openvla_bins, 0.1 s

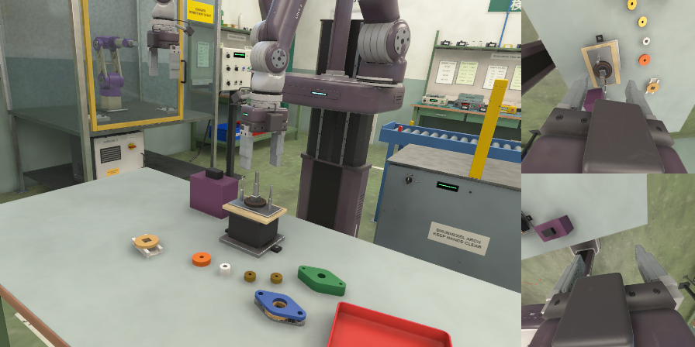R -299 -309 1080, -8 94 32, -77 -26 58, 94. L 0 -26 789, -8 95 30, -82 11 -57, 70. Base. Camera 438, 7 -95 -31

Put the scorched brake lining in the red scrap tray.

128 128 128 128 128 128 255 127 135 135 128 132 129 190 128 128 128
